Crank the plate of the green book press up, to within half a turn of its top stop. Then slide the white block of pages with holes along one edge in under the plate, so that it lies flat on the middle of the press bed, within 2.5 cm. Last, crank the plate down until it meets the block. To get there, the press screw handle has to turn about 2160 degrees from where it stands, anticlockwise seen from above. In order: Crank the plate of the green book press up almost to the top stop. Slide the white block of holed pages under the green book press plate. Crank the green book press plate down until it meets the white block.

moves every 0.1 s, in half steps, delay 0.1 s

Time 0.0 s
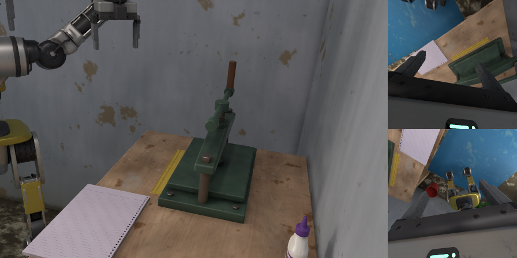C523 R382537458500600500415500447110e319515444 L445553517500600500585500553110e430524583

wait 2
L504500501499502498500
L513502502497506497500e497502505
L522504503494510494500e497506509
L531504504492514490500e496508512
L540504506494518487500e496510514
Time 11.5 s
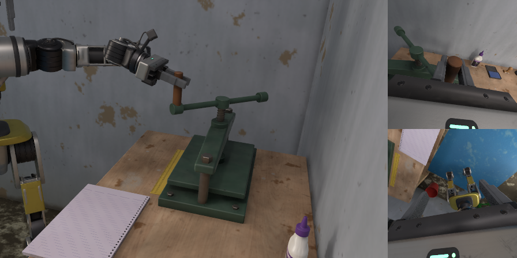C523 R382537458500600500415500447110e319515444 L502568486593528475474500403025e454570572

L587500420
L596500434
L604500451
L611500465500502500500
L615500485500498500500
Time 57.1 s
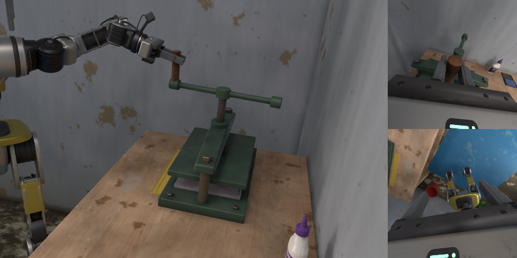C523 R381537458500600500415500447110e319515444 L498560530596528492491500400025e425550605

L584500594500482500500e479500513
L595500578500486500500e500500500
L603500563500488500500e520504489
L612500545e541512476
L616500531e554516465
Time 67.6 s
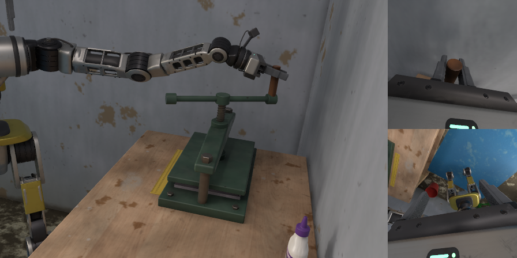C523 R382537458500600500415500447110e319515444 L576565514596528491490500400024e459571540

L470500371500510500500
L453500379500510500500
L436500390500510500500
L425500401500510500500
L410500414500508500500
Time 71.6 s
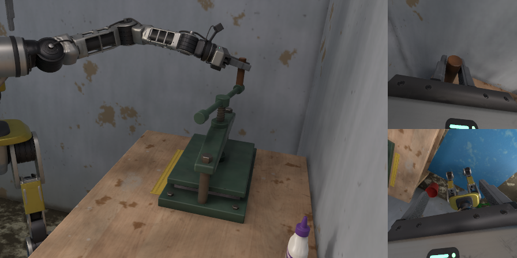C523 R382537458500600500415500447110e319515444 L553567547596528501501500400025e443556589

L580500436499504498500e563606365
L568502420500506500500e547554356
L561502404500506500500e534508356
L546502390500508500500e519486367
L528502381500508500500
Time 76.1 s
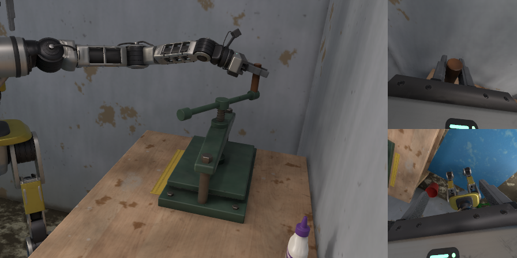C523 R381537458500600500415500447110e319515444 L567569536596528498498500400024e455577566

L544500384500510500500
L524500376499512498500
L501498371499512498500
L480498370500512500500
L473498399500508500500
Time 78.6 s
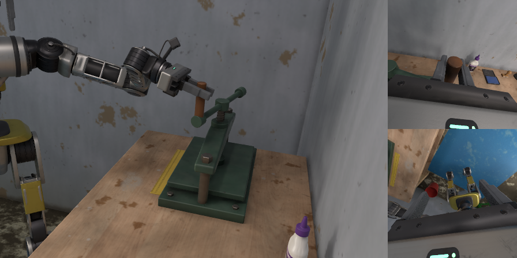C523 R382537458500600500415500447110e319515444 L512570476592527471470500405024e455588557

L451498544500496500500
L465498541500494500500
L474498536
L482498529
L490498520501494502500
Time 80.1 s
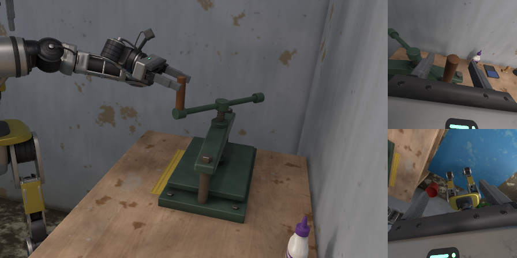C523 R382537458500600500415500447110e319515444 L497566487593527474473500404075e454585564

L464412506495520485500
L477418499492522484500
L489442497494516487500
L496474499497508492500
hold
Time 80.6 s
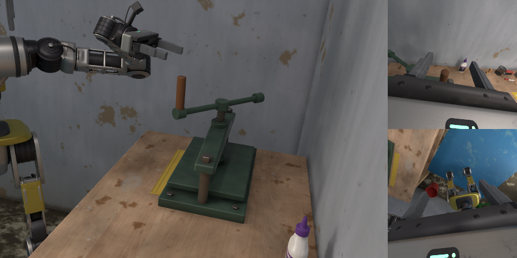C523 R382537458500600500415500447110e319515444 L490547488590514459459500409080e454577570

hold
hold
hold
hold
hold
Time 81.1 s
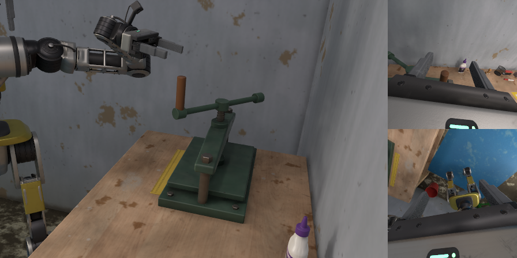C523 R382537458500600500415500447110e319515444 L490547488590514459458500409080e454577570

hold
hold
hold
hold
hold
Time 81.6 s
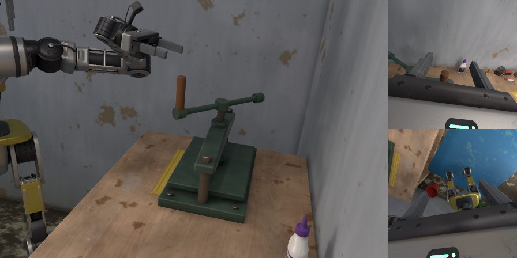C523 R382537458500600500415500447110e319515444 L490547488590514459458500409080e454577570

done
